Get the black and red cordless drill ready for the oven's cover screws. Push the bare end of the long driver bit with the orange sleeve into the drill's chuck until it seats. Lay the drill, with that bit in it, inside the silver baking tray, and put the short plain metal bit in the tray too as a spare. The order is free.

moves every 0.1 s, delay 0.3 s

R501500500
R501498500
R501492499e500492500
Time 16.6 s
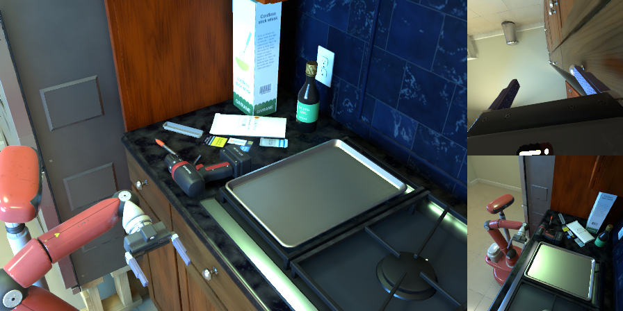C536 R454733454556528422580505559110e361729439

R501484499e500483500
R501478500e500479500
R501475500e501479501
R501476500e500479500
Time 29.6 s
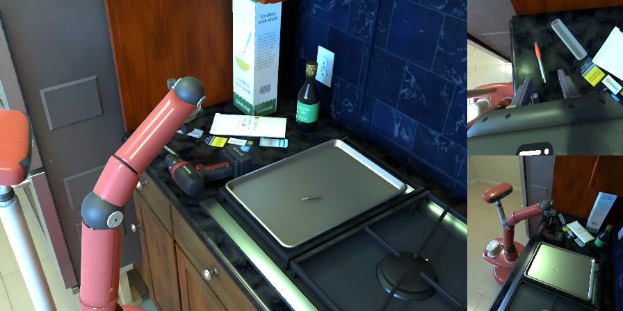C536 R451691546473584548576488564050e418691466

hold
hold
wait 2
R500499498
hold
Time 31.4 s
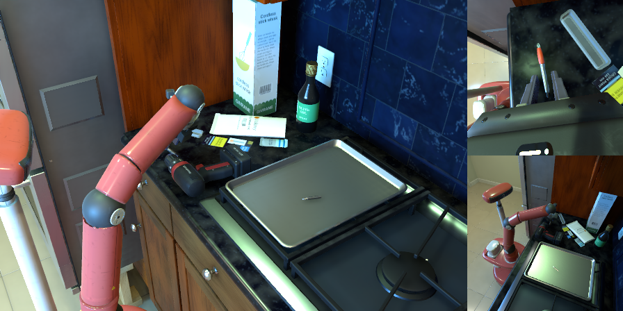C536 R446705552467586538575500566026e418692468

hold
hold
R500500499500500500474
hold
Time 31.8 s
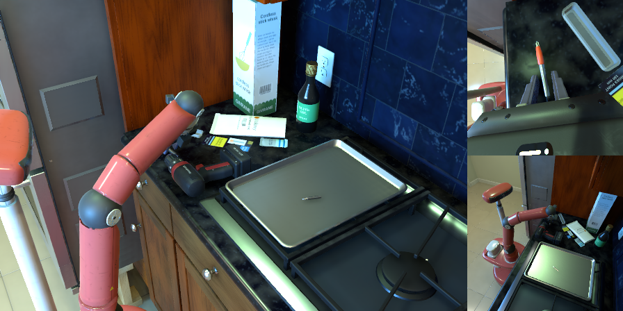C536 R445708553466586538575500566026e416691467

hold
hold
hold
R499500499
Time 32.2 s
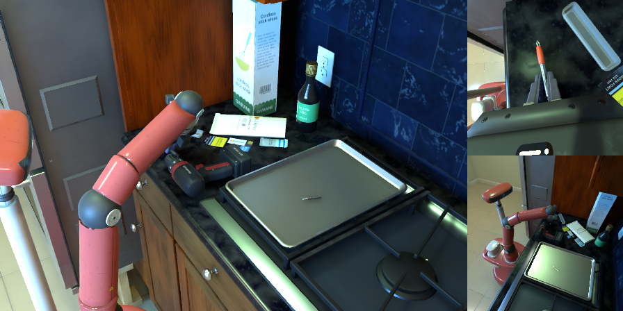C536 R445708553466586538575500566010e416691467

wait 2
R497493499499503500500
R494486498499506500500
R491485496500508499500
R489489494500508499500
R490493489500507500500
R493496485500506500500
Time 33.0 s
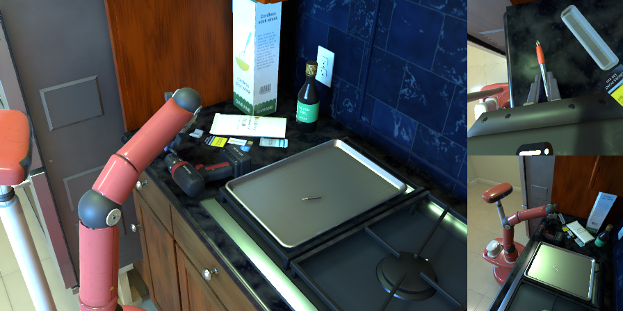C536 R444706553468587538578501563009e415691467

R497497485
R501498488
hold
hold
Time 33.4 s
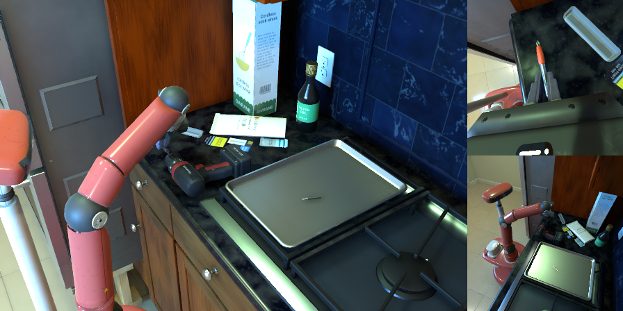C536 R440703549473587541584500554009e408690463

R500500499
hold
hold
hold
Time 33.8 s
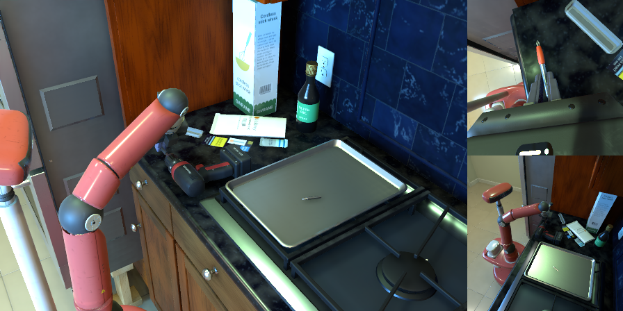C536 R441702546474587541584500554009e406690462

R500499498
R500499495500499500500
R501499494500498500500
R501499494
R501499496
R501498497
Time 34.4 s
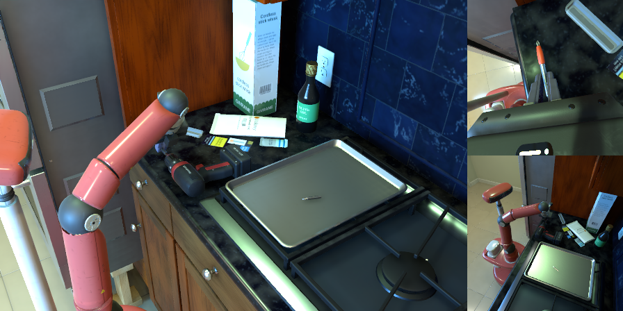C536 R441702545473587541584500554009e406690462

hold
R500499497
R500500497
hold
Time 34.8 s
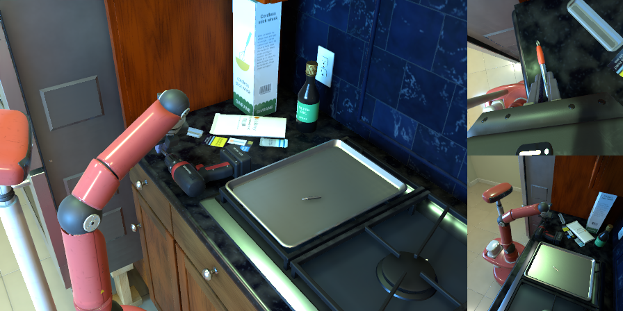C536 R441702544473587541583500555009e406690461

R501500498
R502500498
R502500499
R502499499
R501498499
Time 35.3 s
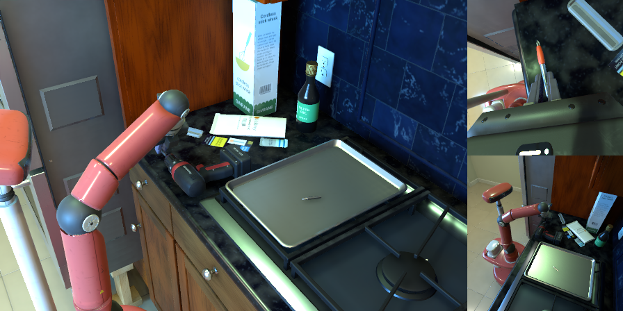C536 R441702544473587541583500555009e405690461

R500497498
hold
R499498497
R499499497
R500500498
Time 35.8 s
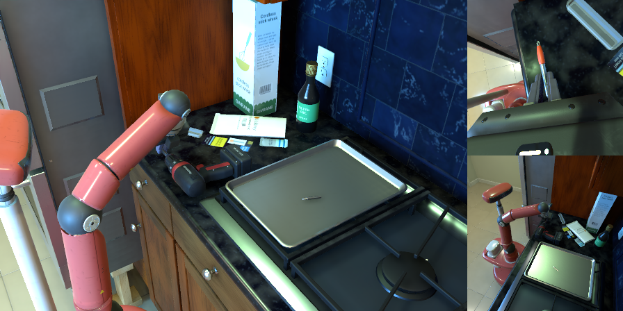C536 R442702543473587541584500555009e406690461

hold
R501500499
R501499499
hold
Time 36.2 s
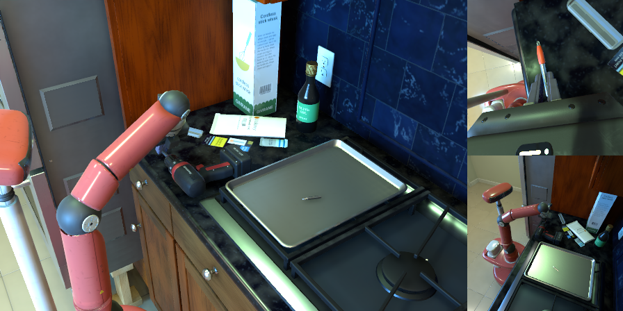C536 R441703543473587541583500555009e405690461

R501498499
R502498497
R502499495
R503499493
R503499494
